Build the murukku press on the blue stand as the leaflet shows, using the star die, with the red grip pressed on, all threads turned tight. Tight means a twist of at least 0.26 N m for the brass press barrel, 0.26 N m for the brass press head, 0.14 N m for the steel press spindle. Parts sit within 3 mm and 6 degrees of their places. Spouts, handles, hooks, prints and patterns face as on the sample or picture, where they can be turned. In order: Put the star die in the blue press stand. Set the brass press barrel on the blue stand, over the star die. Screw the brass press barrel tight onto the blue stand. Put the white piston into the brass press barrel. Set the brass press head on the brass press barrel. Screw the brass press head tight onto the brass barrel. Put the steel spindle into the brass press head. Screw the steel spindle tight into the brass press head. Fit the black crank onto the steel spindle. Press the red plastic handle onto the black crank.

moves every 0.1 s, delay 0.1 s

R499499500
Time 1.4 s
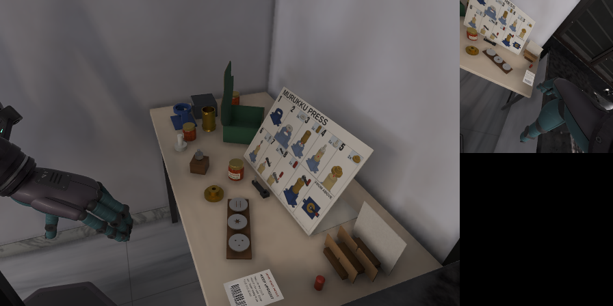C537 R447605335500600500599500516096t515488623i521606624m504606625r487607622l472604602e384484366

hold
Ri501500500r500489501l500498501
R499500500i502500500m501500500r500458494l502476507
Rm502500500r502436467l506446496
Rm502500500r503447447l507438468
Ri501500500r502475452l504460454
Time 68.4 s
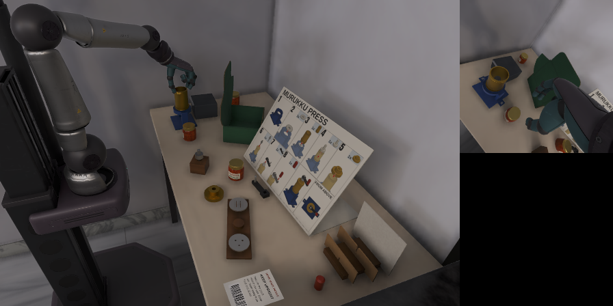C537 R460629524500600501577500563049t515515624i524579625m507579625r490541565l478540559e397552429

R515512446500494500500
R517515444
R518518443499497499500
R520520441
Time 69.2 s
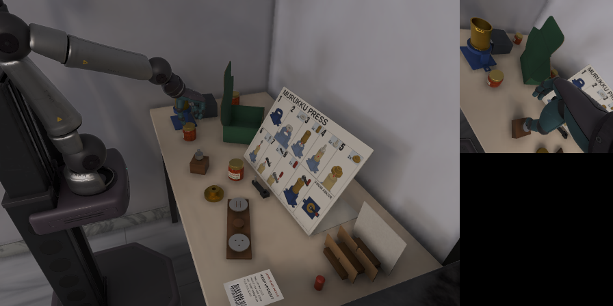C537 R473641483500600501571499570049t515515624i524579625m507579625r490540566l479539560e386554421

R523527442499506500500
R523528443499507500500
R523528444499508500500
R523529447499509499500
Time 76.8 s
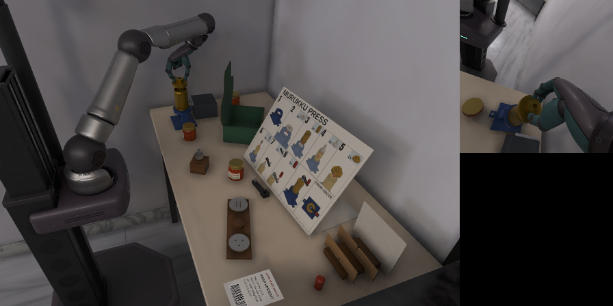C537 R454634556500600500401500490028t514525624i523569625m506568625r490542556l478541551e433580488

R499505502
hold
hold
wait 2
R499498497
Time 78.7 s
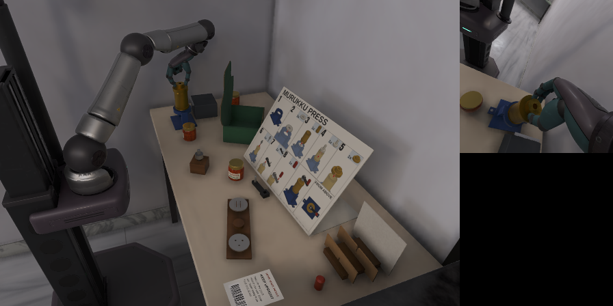C537 R454639557500600500401500486028t514525624i523569625m506569625r490542556l478541551e434583491

R498500498500567500500t501519495i499489497m500492498e472453459
R498500499500572500500t502518495
R498500499501573500500i499490497
R499500499501573500500t503518496i499491498m500493498
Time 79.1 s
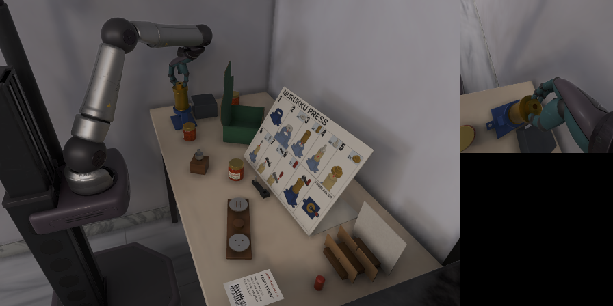C537 R454640557500600499420501560029t513524624i524568625m506568625r490543556l478541551e426570479

R499500499501572500500m500494498e452472462
R499501498500569500500t503519495
R499500498501563499500
R499501499501556499500t504517496
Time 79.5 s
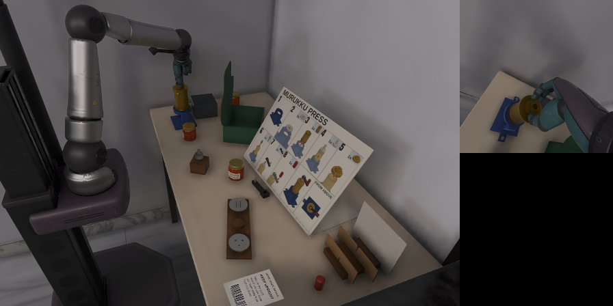C537 R453640557499600499493501600029t513524624i524568625m506569625r490543556l478541551e410559465

R499501499501550499500t504514497i498492498m500494498e459499499
R499500499500536499500t501506499i499497499m500497499
Rt499499500i500501500m500501500
R500500499500494499500t499497500i500502500m500503500
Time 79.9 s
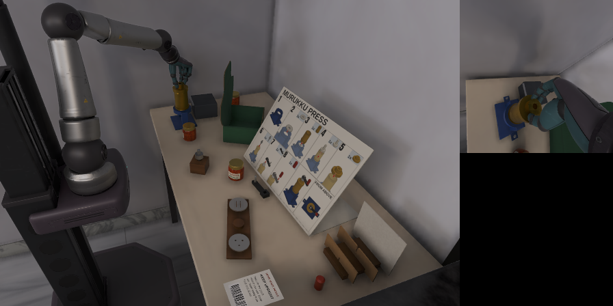C537 R453640557499600500543500590029t514524624i524569625m506569625r490543556l478541551e397557463

R500500499500472500500t500495500i500504500m500504500
R501499499500457500500t501494500i500507500m500506500r500498503l500500502
R500498499500448500500t502496500r500499503l500499503
R499498500501442500500i500503500m500502500r500498507l501498506e539510518
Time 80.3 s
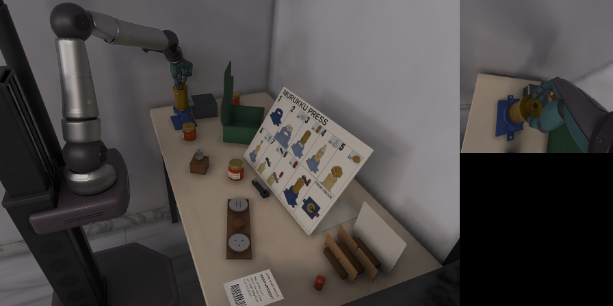C537 R454640557500600499515501599041t513519624i524575625m506575625r490542557l478541552e403557462

R499498500501436500500l500499504
R499498500501431501500r500500504
R500498499501427501500i500499500r500500502l500500502
R500499499500426501500t501501500m500499500r500499503l501499503e545541545
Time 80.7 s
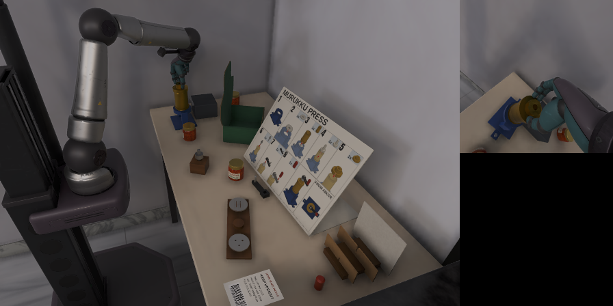C537 R453640557501600499442501582043t514518624i524576625m506576625r490541563l478540556e417562469

R500499498500426501500t501504500i500495500m500495500
R499500498499427501500i500495500
R500500497499442501500t500504500i500495500m500496500
R500501498499465501500t500503500i500495500m500496500
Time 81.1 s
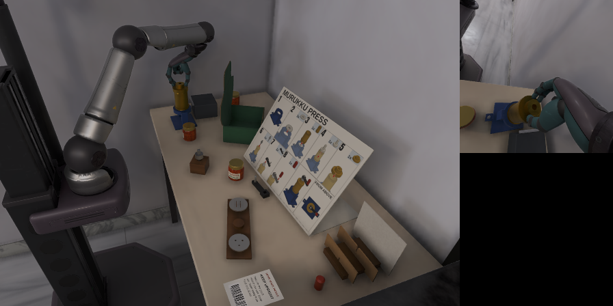C537 R453639557500600501400500507036t515521624i524572625m506572625r490540566l479539559e431576484

R500500498499501500500t500503500e499502503
R499500498500535500500t500503500e488476482
R499500498500559500500t500504499i499497499r500500499
R499500499500570500500t501512497i499494498m500494498r500500497l500501498
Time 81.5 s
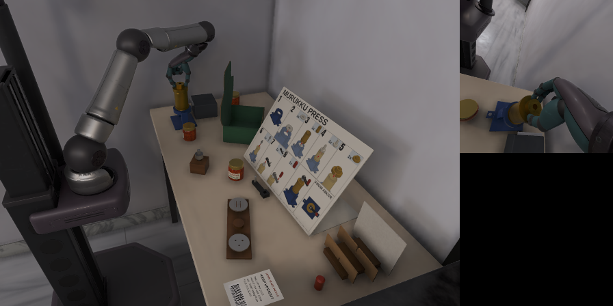C537 R453640557500600500400500504032t515523624i524569626m506570625r490540566l479539559e432579487

R500500499500572500500t503521494i498490497m500490496l501500497
R500499499500573500500t503524493i498488497m499489496r500500497e455462458
R500499498501572499500t503524493i498488497m499488496r500500497l501500498
R500499498501570499500r500500497l500500498
